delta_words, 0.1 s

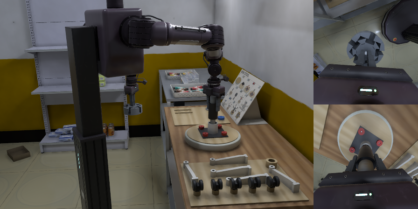R 285 505 1511, 0 100 -1, 63 -1 -77, 49. L -169 563 1808, 0 100 0, -34 0 -94, 9. Base. Camera 693, -1 30 95, 100 3 0

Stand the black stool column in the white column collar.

R down 4 tipaway 0 close 10 L up 1 close 9 B500500500
